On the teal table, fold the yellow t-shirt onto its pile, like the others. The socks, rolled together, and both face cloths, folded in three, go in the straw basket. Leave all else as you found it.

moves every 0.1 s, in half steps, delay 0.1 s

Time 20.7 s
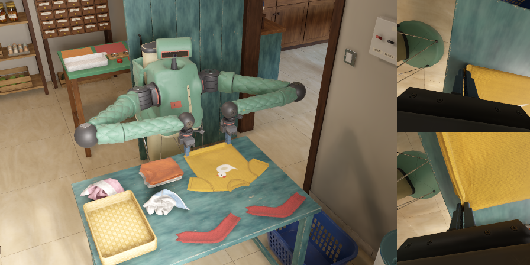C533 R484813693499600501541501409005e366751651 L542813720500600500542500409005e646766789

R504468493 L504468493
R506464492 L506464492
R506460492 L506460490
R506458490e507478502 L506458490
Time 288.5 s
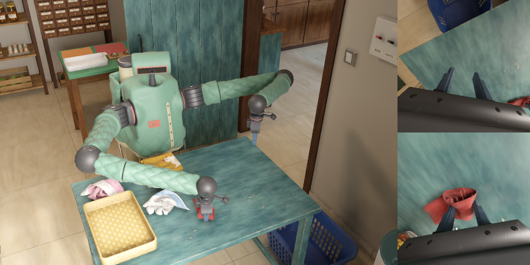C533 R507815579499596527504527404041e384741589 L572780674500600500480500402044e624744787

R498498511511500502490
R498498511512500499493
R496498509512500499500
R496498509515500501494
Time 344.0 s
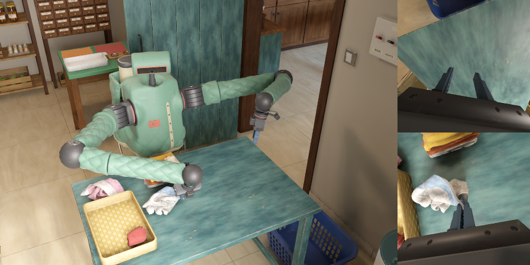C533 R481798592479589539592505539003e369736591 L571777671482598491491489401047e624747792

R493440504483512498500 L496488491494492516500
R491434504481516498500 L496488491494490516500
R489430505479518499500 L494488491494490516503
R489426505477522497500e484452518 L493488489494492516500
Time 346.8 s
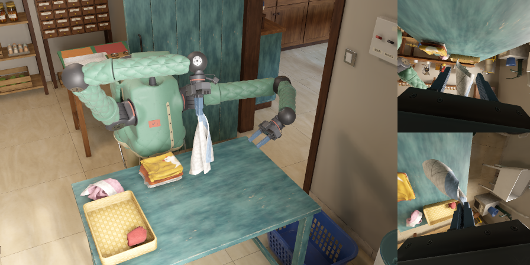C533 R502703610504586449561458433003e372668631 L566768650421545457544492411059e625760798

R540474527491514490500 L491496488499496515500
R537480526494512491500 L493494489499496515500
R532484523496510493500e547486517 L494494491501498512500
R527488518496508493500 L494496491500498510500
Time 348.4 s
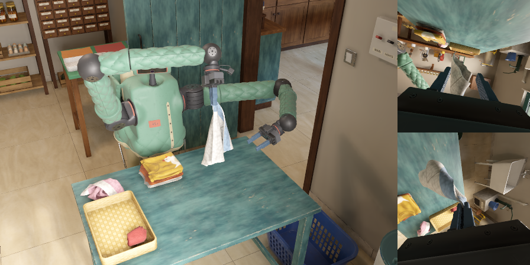C533 R517697618505582443546448429003e387661639 L564768646416531455548500412059e625763796

hold
hold
hold
hold
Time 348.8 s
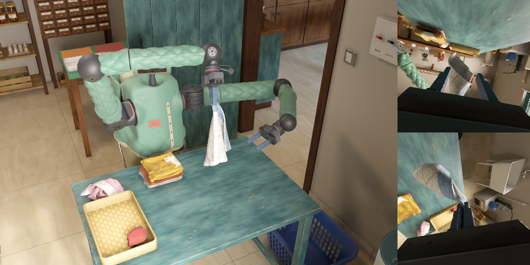C533 R517697618505582443546448429003e387661639 L564768646416531455548500412059e625763796

hold
hold
hold
hold
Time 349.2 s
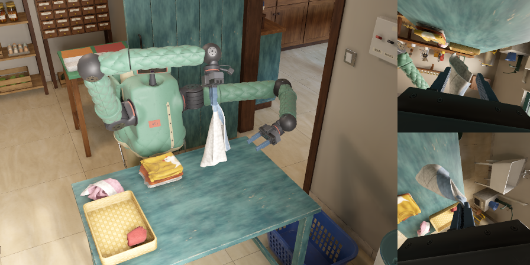C533 R517697618505582443546448429003e387661639 L564768646416531455548500412059e625763796

hold
hold
hold
hold
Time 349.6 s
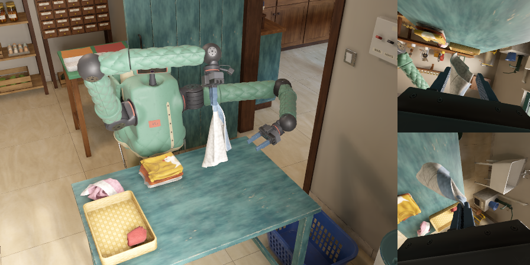C533 R517697618505582443546448429003e387661639 L564768646416531455548500412059e625763796

hold
hold
hold
hold
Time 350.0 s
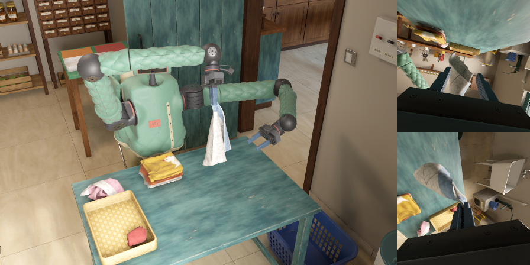C533 R517697618505582443546448429003e387661639 L564768646416531455548500412059e625763796

hold
hold
hold
hold
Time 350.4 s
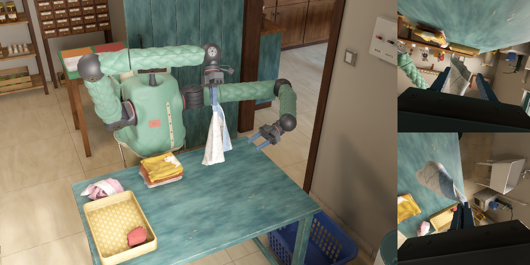C533 R517697618505582443546448429003e387661639 L564768646416531455548500412059e625763796

hold
hold
hold
hold
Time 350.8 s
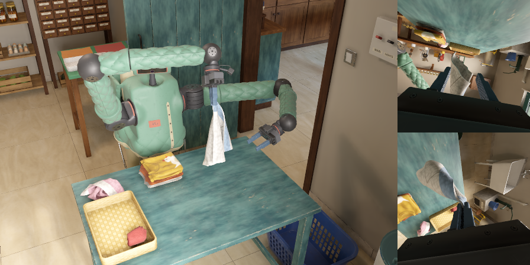C533 R517697618505582443546448429003e387661639 L564768646416531455548500412059e625763796

hold
hold
hold
hold
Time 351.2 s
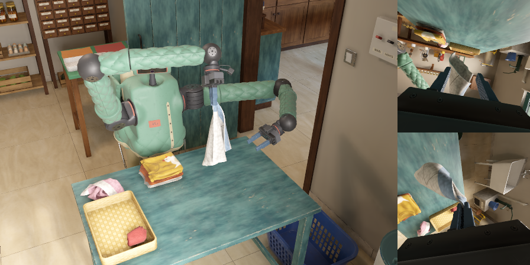C533 R517697618505582443546448429003e387661639 L564768646416531455548500412059e625763796

hold
hold
hold
hold
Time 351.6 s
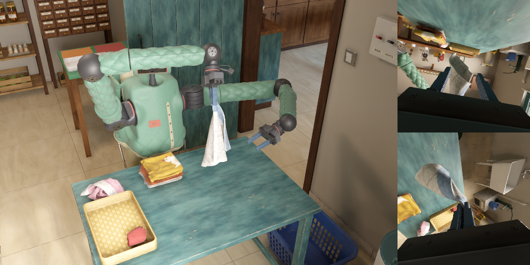C533 R517697618505582443546448429003e387661639 L564768646416531455548500412059e625763796

hold
hold
hold
hold
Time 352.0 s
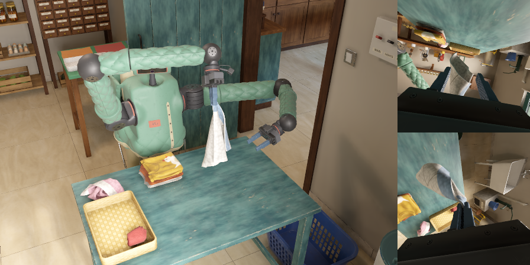C533 R517697618505582443546448429003e387661639 L564768646416531455548500412059e625763796

hold
hold
hold
hold
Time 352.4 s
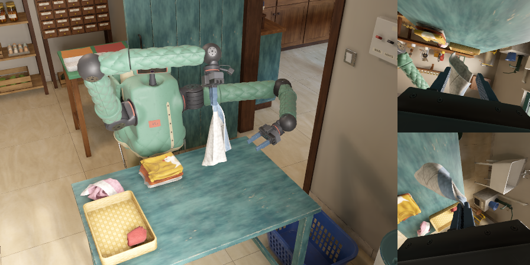C533 R517697618505582443546448429003e387661639 L564768646416531455548500412059e625763796

hold
hold
hold
hold
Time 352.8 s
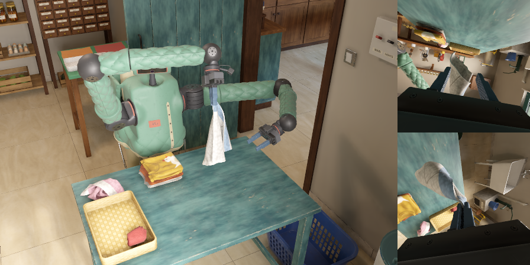C533 R517697618505582443546448429003e387661639 L564768646416531455548500412059e625763796

hold
hold
hold
R496496501500498500500
R496496501500494500500 L496496499500502500500
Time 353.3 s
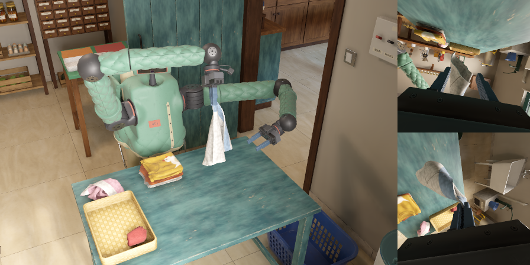C533 R517697618505582443547448429003e387661639 L564768646416531455548500412059e625763796

R496498501500492500500 L494494499500504500500
R496498501500490498500 L493494498500504500500
R494496501500486498500 L493492498500504500500e502496481
R495496503500484500500 L493492498500504500500e501494479
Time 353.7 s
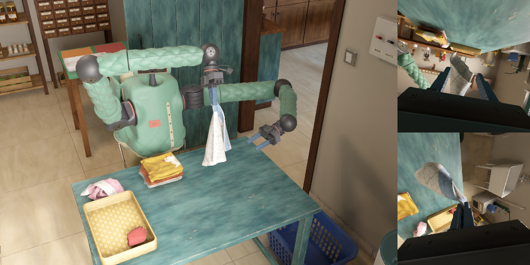C533 R517697618509582443551448432003e386662638 L564767645415531457546500411059e625763794

R495498503500482500500 L493490498500506500500e503502477
R496500501500480500500e493518481 L493492498500506500500e502512475
R496496501500476498500 L493490496500508500500e503514468
R494498501500474500500 L490492494500508500500e502516467
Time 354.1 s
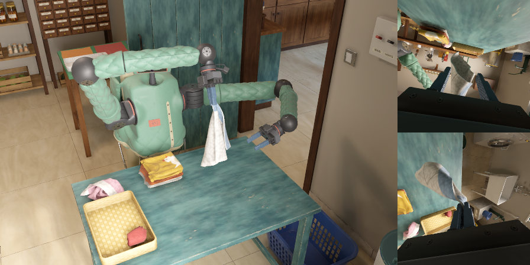C533 R516697619518582446561448441003e381664634 L563766645413531461541500409059e626764790

R495494503500472500500 L490486492500510502500e503510468
R494498501500470500500 L488488495500510502497e502514467
R494496501500468498500e497520480 L490486494500510502500e502518465
R495496503500466500500e484530467 L490486494500510502500e501518463
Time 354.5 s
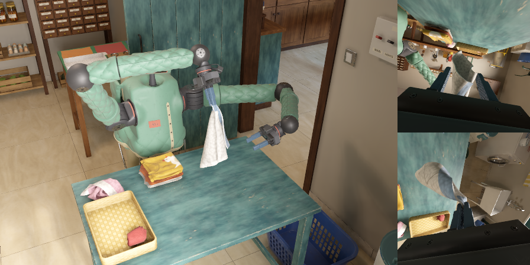C533 R516697619529582450572448455003e375669630 L561764643410530467535501406056e626766785

R493496504500466500500 L488488495500510502500e503518462
R494500501500466500500 L488488493500510502500e499522461
R494498501501468498500 L488488493500510502500e500518459
R495498503502468500500 L490488494501510504500e499518461
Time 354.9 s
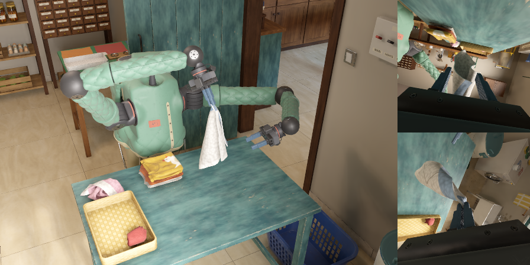C533 R515697619538582458580448472003e371674625 L560762641408529473528502404056e626768780

R495496503500468500500e501524477 L488484495499510504500e499520461
R495494503498466500500e494530467 L490486494499510504500e499522461
R493498504500466498500 L488490495499510502500e497526462
R494500499502468500500 L488488493499510502497e497526462
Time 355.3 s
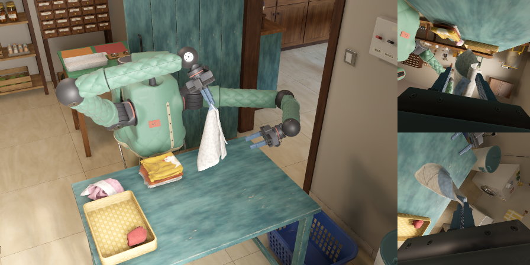C533 R515697619547582468585448491003e367679620 L558760640406526480521503402056e626771774

R494498501500468500500 L488486493499510504497e496522460
R495498503500466500500 L490488494501510504500e496524458
R495496503500466498500 L490484494499510504500e494526460
R495496503500468500500 L490486494499510504500e494524458
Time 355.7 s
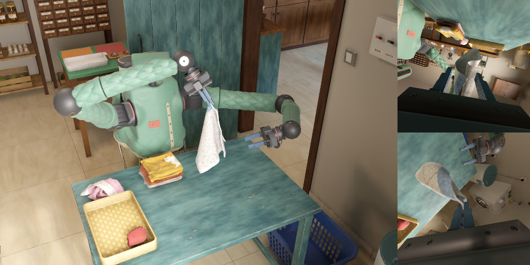C533 R514697619554582480584448511003e365688615 L556758638404524487514503401053e626776768

R495496503500468500500 L488488493499510506500e492528461
R495500503500468500500 L488490495499508506500e492530459
R494496501500468498500 L488486493499508504500e491524457
R494500501500466500500 L490488494499510504500e490530461
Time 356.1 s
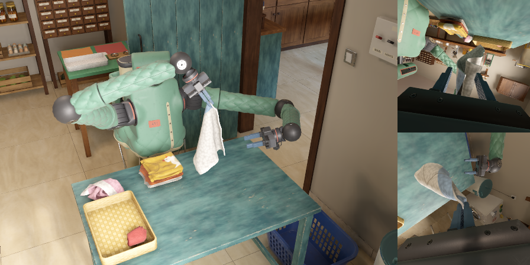C533 R514697620557582493580448531003e365693610 L555756637402520493507503400053e625780762

R495496503502466500500 L490486492499510506500e489528455
R495498503500466500500 L488488495499510506500e489532462
R495498503500468500500 L488488495499508506500e488532460
R497496503500470500500 L488486495498508507497e487532462
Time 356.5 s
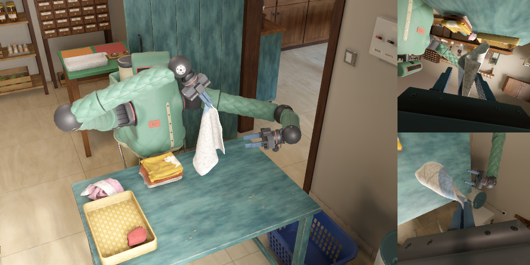C533 R513697620557582507570448549003e366700606 L553754635401516500500502400053e623785755

R495496503500472500500 L490488494498508507500e487530462
R494496501500472500500 L490490494499508504500e487528462
R495498503500474500500 L491490496499506504500e487528464
R497498503500478500500 L491488496499506504500e486532466
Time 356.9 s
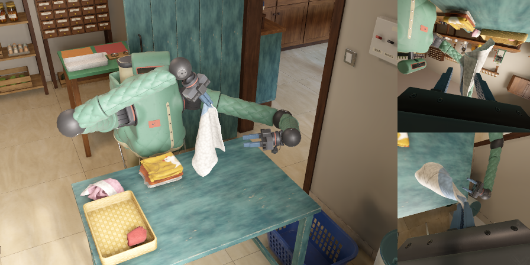C533 R513697620554582518558448562003e369705602 L552753634401512505495501400050e621790749

R494496501500482498500 L493492498499504504500e486530468
R495496503500484500500 L493490498499504504500e485532471
R494498501500486500500 L491492498e485530471
R497496503500488500500 L493494498500504502500e485528473
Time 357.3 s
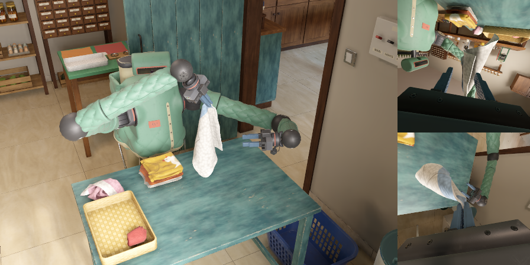C533 R513697620551582525550448569003e371708601 L551751633401508508492500400050e619796744

R496498501500490500500 L496494499e486528477
R496496501500492500500 L494496499500502502500e487526479
L496494501
R497498503
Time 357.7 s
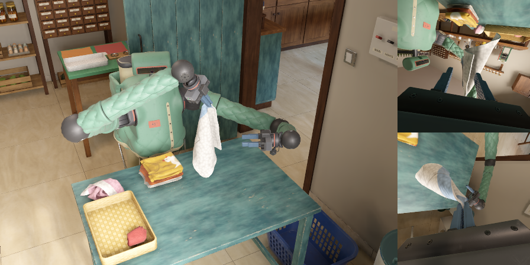C533 R513697620549582529545448572003e373709600 L550751632401507510490500400050e617801741

hold
hold
hold
hold
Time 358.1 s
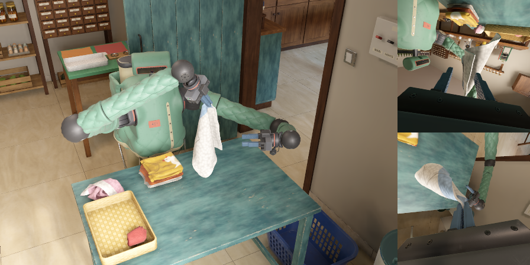C533 R513697621549582528546448572003e373709600 L550751633401507510490500400050e617800741

hold
hold
hold
hold
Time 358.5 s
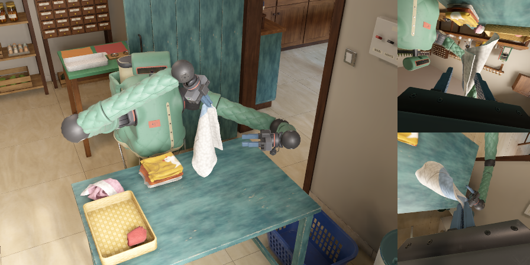C533 R513697620549582529546448572003e373709600 L550751633401507510490500400050e617800741

hold
hold
hold
hold
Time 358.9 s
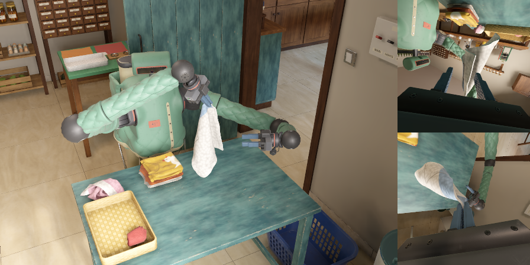C533 R513697620549582528546448572003e373709600 L550751633401507510490500400050e617800741

hold
hold
hold
hold
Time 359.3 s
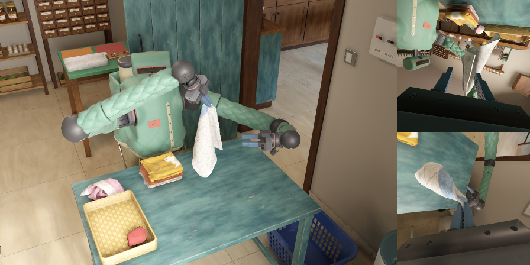C533 R513697620549582528546448572003e373709600 L550751633401507510490500400050e617800741

hold
hold
hold
hold
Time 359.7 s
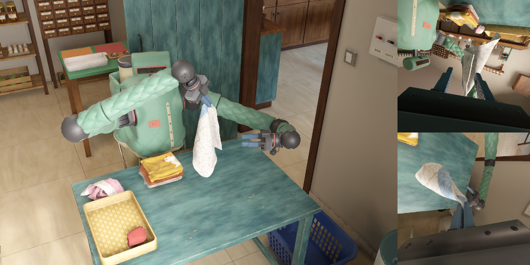C533 R513697620549582528546448572003e373709600 L550751633401507510490500400050e617800741

hold
hold
hold
L493500498500502500500e488516478
L490502494500506502497e481528465
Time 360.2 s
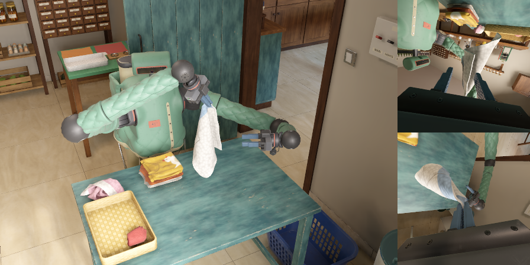C533 R513697621549582528546448572003e373709600 L550751632401507510490500401050e616801740

L485506489501510504500e474534453
L482508486501514504500e468538446
L478510485499516506497e460544436
L473514484501518506500e452554431
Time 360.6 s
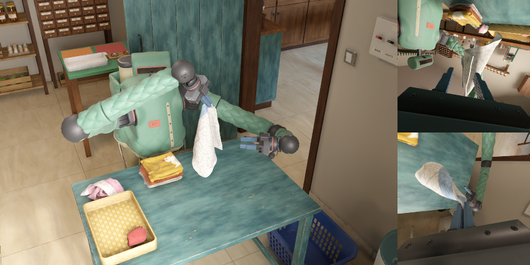C533 R513697620549582528546448572003e373709600 L547753630402504519481500402046e611808731

L471512484501516506500e446558431
L470508485501514506500e447552437
L497496503500500500500
hold
